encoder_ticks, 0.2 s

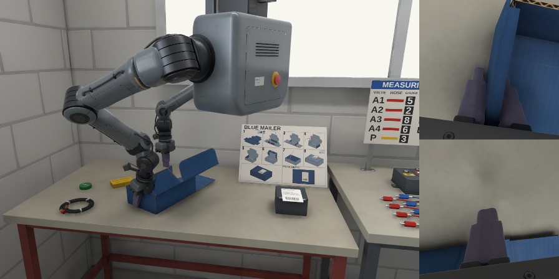R joints 77 15 -119 56 -57 7 -47, 572 -184 71, -1 -1 -100, 5 -100 1, 0. L joints 68 24 -122 96 -42 -44 -21, 418 115 21, 36 1 -93, 6 -100 1, 14. Torso joints 573. Base. Camera -551 823 599, 62 -74 -26, -77 -64 0
2929,2222,694,2683,1401,2128,1513,0,2820,2317,664,3146,1567,1548,1806,14,573,0,0,2048

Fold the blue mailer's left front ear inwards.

2894,2256,693,2738,1438,2076,1528,0,2798,2305,618,3141,1644,1483,1774,11,571,0,0,2048
